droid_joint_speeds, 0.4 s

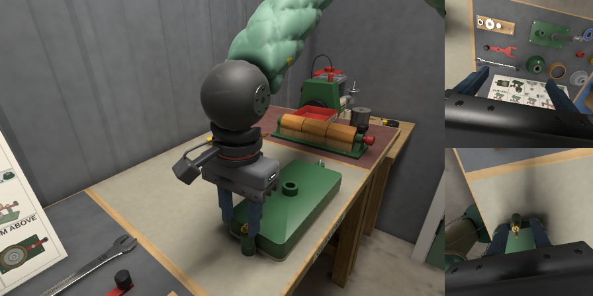R joints 132 -11 -110 104 -51 58 0, 464 338 72, 0 1 -100, 100 9 0, 43. L joints 16 109 3 106 113 -103 16, 537 658 276, 0 0 -100, 0 100 0, 110. Torso joints 455. Camera 246 567 366, 66 -61 -45, -70 -71 -7

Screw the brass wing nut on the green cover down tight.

[-0.14, -0.01, 0.04, -0.17, -0.08, 0.15, -0.44, 0.61, 0.00, 0.00, 0.00, 0.00, 0.00, 0.00, 0.00, 0.00, 0.000]
